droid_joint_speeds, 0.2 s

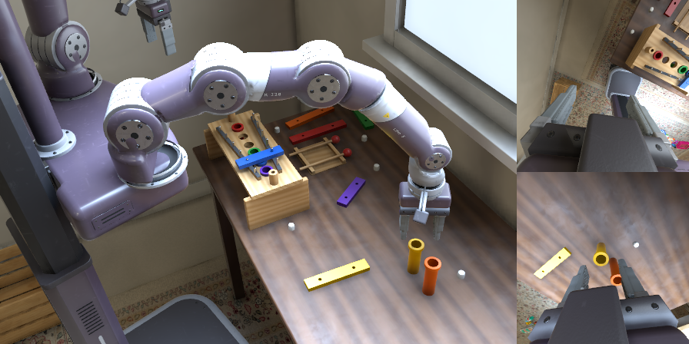R joints 34 70 12 58 0 39 -79, 486 -476 853, 0 0 -100, 71 -70 0, 56. L joints 24 5 28 113 0 34 -24, 345 311 1064, 0 0 -100, 0 -100 0, 94. Torso joints 793. Base. Camera -196 -965 1743, 40 64 -65, 80 -60 -10

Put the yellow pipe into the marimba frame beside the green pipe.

[-0.01, -0.01, 0.01, 0.01, 0.00, -0.01, 0.01, 0.40, 0.00, 0.00, 0.00, 0.00, 0.00, 0.00, 0.00, 0.00, 0.000, 0.000, 0.000, 0.00]
